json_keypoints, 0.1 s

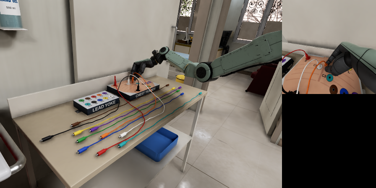R 814 191 72, -19 58 -79, 95 32 0, 0, tips 17 42 149, 22 66 151, 8 55 75, -13 52 68. Base. Camera -114 749 424, 76 -52 -40, -53 -85 9
{"arm": {"points": [836.9, 121.6, 167.0, 804.3, 188.1, 72.1, 823.3, 194.4, 72.1], "thumb": [16.9, 42.5, 148.6], "index": [21.8, 66.1, 150.5], "middle": [8.4, 54.5, 75.2], "ring": [-13.4, 52.2, 67.6]}, "base": [0.0, 0.0, 0.000]}

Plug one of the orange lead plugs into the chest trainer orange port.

{"arm": {"points": [837.6, 123.5, 165.9, 805.0, 190.0, 70.9, 824.0, 196.3, 71.0], "thumb": [18.9, 51.4, 146.6], "index": [22.9, 57.8, 148.4], "ring": [-13.3, 51.8, 68.0]}}
